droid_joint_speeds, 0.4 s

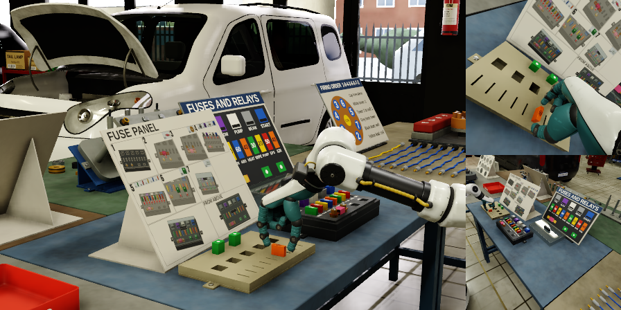R joints 31 2 78 -15 -75 28, 596 -292 48, 0 0 -100, 88 -48 0, 24, tips 15 20 125, 15 74 126, 6 43 74, -10 40 66, -21 39 59. Torso joints 398. Base. Camera 590 918 457, 8 -98 -19, -100 -8 1

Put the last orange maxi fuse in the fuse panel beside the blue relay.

[-0.01, 0.00, -0.03, 0.00, 0.03, 0.01, 1.00, 0.000, 0.013, -0.002, 0.002, -0.020, -0.002, 0.000, 0.000, 0.000, 0.000, 0.000, 0.000, 0.000, 0.000, 0.000, 0.000, 0.000, 0.000, 0.000]
